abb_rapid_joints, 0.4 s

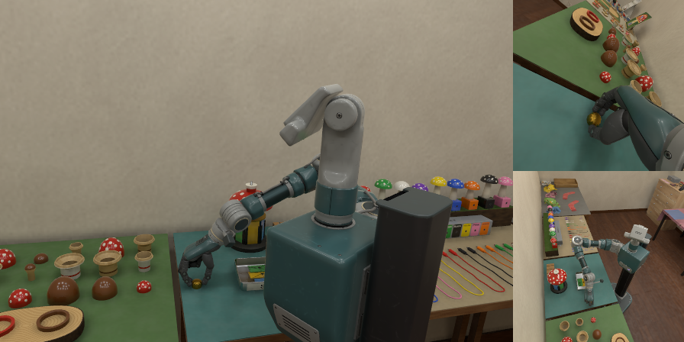R joints 100 43 -116 116 66 -36 36, 490 -15 20, 0 0 -100, 64 77 1, 26, tips 15 25 124, 24 66 126, 6 67 125, -10 40 66, -22 39 59. Torso joints 592. Base. Camera -314 581 653, 67 -68 -29, -70 -71 5
MoveAbsJ [100.2,42.6,-116.4,116.0,65.6,-36.2,36.3], vmax, fine, tool0;
g_MoveTo 26.0;
Set_thumb [15.4,25.5,124.4];
Set_index [23.8,66.5,125.5];
Set_middle [5.9,66.6,125.4];
Set_ring [-9.5,40.4,66.1];
Set_little [-21.6,39.0,59.1];
Set_torso [592.2];
Set_base [0.0,0.0,0.0];

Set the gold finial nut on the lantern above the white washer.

MoveAbsJ [99.6,42.5,-116.4,115.8,64.8,-36.0,36.5], vmax, fine, tool0;
g_MoveTo 8.4;
Set_thumb [16.3,37.9,121.6];
Set_index [22.9,60.2,123.7];
Set_middle [5.8,60.6,123.7];
Set_ring [-9.5,40.4,63.1];
Set_little [-20.6,39.0,57.1];
